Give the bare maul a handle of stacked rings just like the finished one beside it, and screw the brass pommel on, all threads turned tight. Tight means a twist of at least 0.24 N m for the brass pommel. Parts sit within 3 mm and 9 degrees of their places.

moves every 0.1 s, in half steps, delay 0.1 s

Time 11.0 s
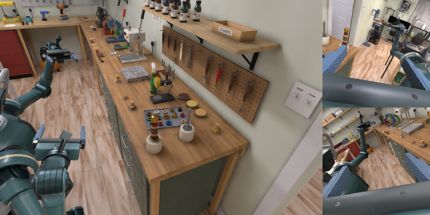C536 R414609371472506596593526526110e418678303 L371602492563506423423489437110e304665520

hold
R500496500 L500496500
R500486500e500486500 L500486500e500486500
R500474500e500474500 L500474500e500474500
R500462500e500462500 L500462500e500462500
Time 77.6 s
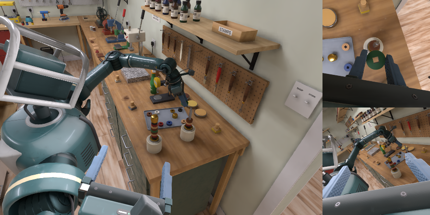C536 R483571310508506600596525491110e464640245 L531636448545589495488500401035e438595483

hold
L520502498
L538504497
L544508494
L540512495
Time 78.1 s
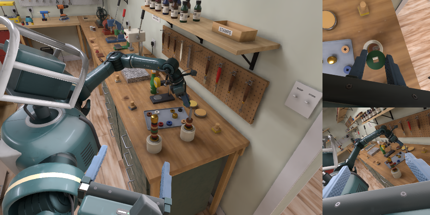C536 R483571310508506600596525491110e464640245 L534636448545589495488500401035e441595481

L523516498
L508522500
L500526500
L500526500
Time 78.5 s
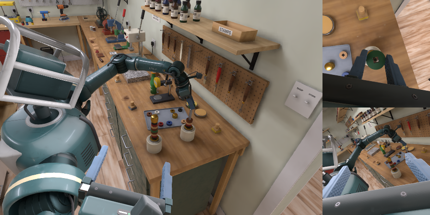C536 R484571310508506600596525491110e464640245 L540640448545589495488501401035e445596479

L500526500
L500528500
L500542500
L501556501
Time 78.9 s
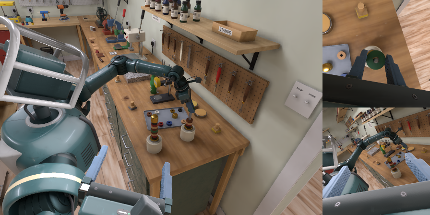C536 R483571310508506600596525491110e464640245 L540645447545589495488501401035e445599479

L501562501e503520503
L501556501e500516503
L500538500
L500520500500500500510
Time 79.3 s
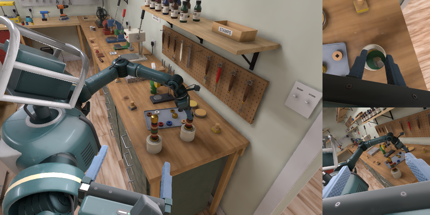C536 R483571310508506600596525491110e464640245 L540657448545589495488501401035e446603480

L500508500500500500507
hold
L500500500
hold
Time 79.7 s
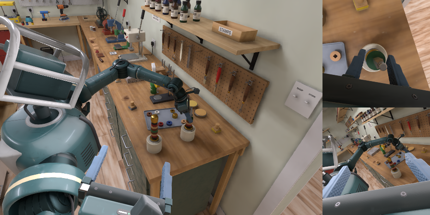C536 R484571310508506600596525491110e464640245 L540660448545589495488501401042e446604480

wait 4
L499498499
hold
hold
hold
L479492504
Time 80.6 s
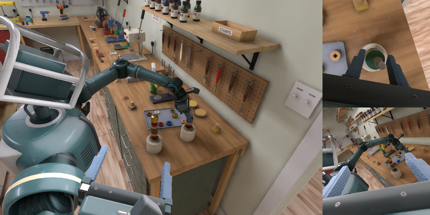C536 R483571310508506600596525491110e464640245 L540659447545589495488501401042e446604480

L453486512500498500500
L434498533500490500500
L427516554500480500500
L425530566499476501500
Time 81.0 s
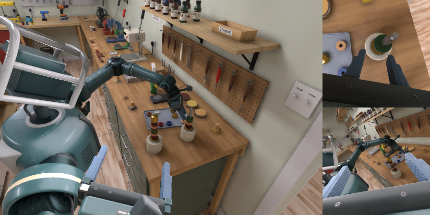C536 R483571310508506600596525491110e464640245 L529659452545589497493501400042e439603485

L426534571499474501500
L426538571500474500500
L428538569500474500500e423514527
L428536569500474500500
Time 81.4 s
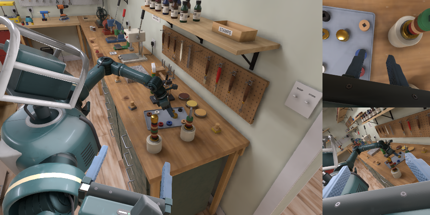C536 R484571310508506600596525491110e464640245 L514666467546589506511500401042e422607493

L428534569500474500500
L426536571499474501500
L428538569499474501500
L428536569500474500500
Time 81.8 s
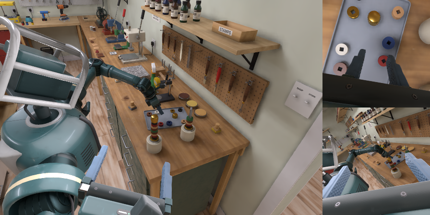C536 R483571310508506600596525491110e464640245 L498673482544589513530500405042e406611497

L429534565501476501500
L441528557501480501500
L458520540500484500500
L477512522
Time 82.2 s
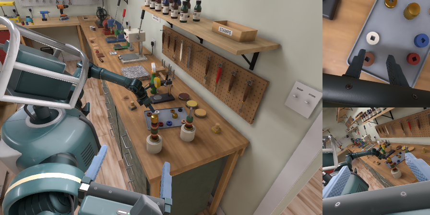C536 R483571310508506600596525491110e464640245 L484680494541589521545500411042e391615497

L491504508
hold
hold
L500518500
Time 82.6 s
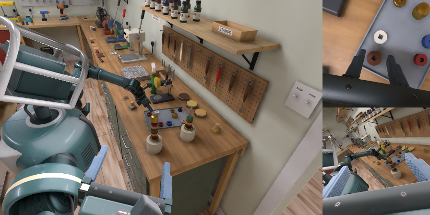C536 R484571310508506600596525491110e464640245 L482681496540589522547500412042e388615497

L500536500
L501544499
L501542499
L500530500
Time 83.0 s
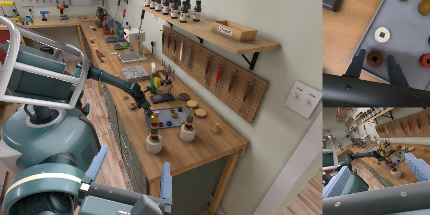C536 R484571310508506600596525491110e464640245 L483688496540589522547500412042e390616497

L499516501
L500506500
hold
hold
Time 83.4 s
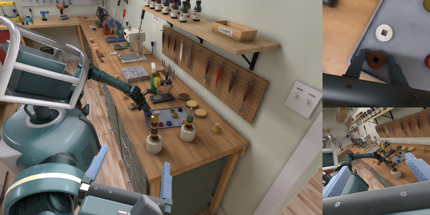C536 R484571310508506600596525491110e464640245 L482691496540589522547500412042e391616497

L500500500500500500488
hold
hold
hold
hold
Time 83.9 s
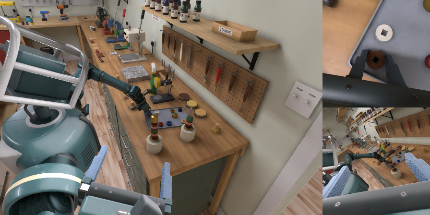C536 R484571310508506600596525491110e464640245 L482691496540589522547500412035e391616497

L500500500500500500494
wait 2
L503474497
L507446490500498500500
L522432468500496500500e518484502
L539434446501494501500e548478501
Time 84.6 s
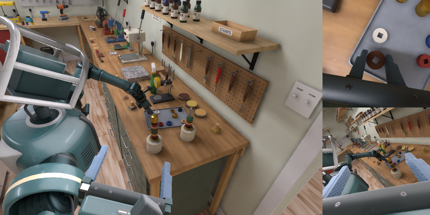C536 R483571310508506600596525491110e464640245 L484684495540589522548500412035e390616497

L554436432501494501500e572472500
L555440428500492500500
L554438426500492500500
L554438426500492500500
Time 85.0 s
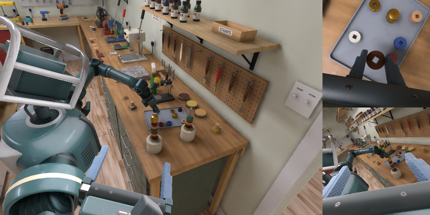C536 R484571310508506600596526491110e464640245 L494671480539589524553500415035e403611497

L558440428500492500500
L560442429500492500500
L559440432500494500500
L562438435500494500500e584460458
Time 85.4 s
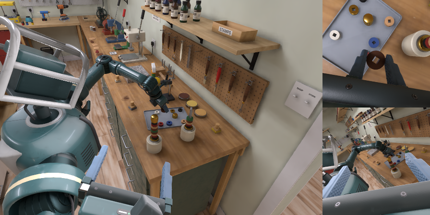C536 R484571310508506600596525491110e464640245 L507658465537589527557501418035e422604493

L565440438500492500500e579456452
L568440438499492499500
L569440439499492499500
L569442445500492500500
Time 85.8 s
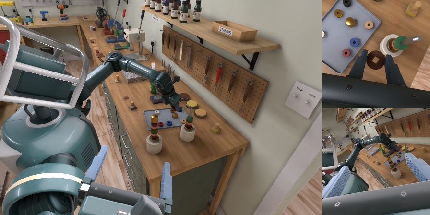C536 R484571310508506600596526491110e464640245 L521645452536589528562500421035e439596483

L560450453501494499500
L545464466
L523480484
hold
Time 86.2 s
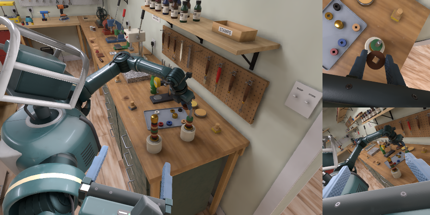C536 R484571310508506600596526491110e464640245 L532636442535589530565500424035e452590470

L501500501500498500500
hold
hold
hold
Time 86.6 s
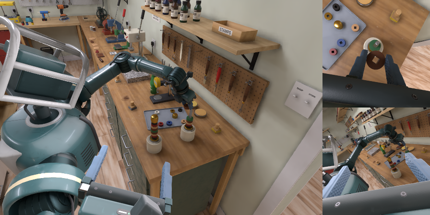C536 R484571310508506600596525491110e464640245 L533635443534589530565500424035e452590470

hold
L517502515
L533504529
L538510531500502500500
L528516523
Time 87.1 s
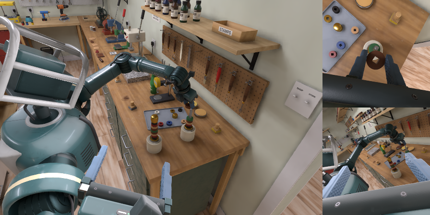C536 R483571310508506600596525491110e464640245 L536636445534589530565500424035e453591469

L515522513
L506524503
L500528500
L500530500
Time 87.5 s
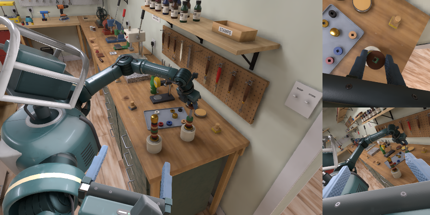C536 R483571310508506600596525491110e464640245 L540640449535589530565500424035e455594469

L500532500
L499538501
L500552500
L501558501
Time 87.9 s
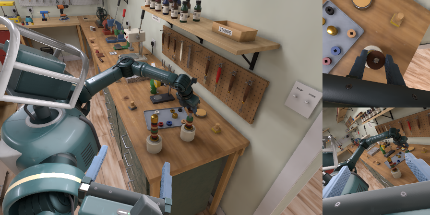C536 R483571310508506600596525491110e464640245 L539647449535589530565500424035e455597470

L500544500
L500522500500500500510
L500510500
hold
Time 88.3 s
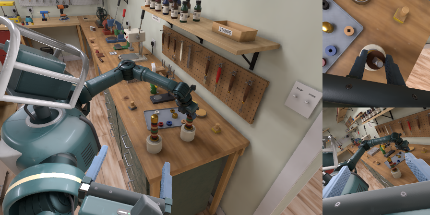C536 R484571310508506600596525491110e464640245 L540656449535589530565500424035e456601470

hold
hold
hold
hold
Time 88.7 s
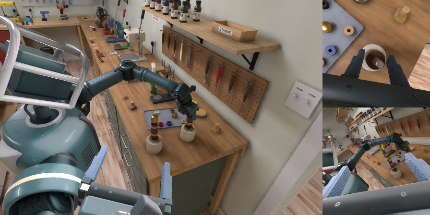C536 R484571310508506600596525491110e464640245 L540657449535589530565501424045e456601470

hold
L482490484e493486504
L461484471500502500500e486480511
L445488478500514500500e470488529
L444500496499526499500e451498547
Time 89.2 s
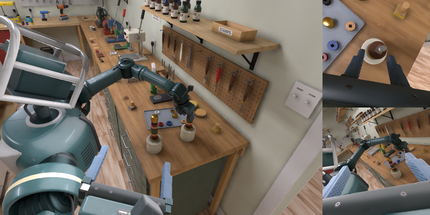C536 R484571310508506600596525491110e464640245 L534655445535589529563501423045e454599471

L456512515499534499500
L470518526499536499500
L485524531500538497500
L498526532500538497496
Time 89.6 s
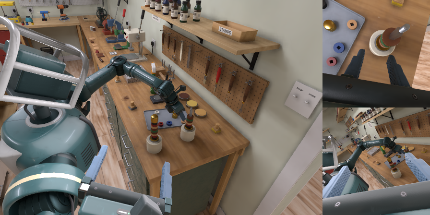C536 R483571310508506600596525491110e464640245 L526657448543588519543499410045e444600481

L506528536501538499500
L511528537501538499500
L513530537499538499500
L515528536499538499500
